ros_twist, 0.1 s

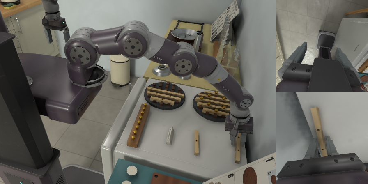R 168 -775 26, -3 -25 -97, 11 96 -25, 28. L 387 147 231, 0 0 -100, 0 -100 0, 94. Base. Camera -475 -504 704, 76 19 -62, 27 -96 3

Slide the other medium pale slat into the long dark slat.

right_twist: {linear: {x: 0.000, y: -0.003, z: 0.003}, angular: {x: -0.05, y: -0.02, z: 0.00}}
right_gripper: {position: 0.000}
left_twist: {linear: {x: 0.000, y: 0.000, z: 0.000}, angular: {x: 0.00, y: 0.00, z: 0.00}}
left_gripper: {position: 0.094}
cmd_vel: {linear: {x: 0.000, y: 0.000}, angular: {z: 0.00}}
